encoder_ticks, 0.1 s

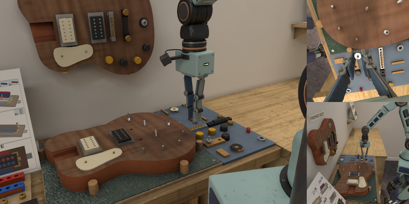R joints 0 19 15 119 -8 42 -93, 426 92 119, 0 0 -100, 92 39 0, 16. Torso joints 391. Base. Camera -209 281 412, 93 -11 -36, -13 -99 -5
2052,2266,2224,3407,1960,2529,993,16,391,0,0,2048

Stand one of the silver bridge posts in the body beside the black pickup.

1952,2284,2206,3380,1967,2533,1079,11,392,0,0,2048
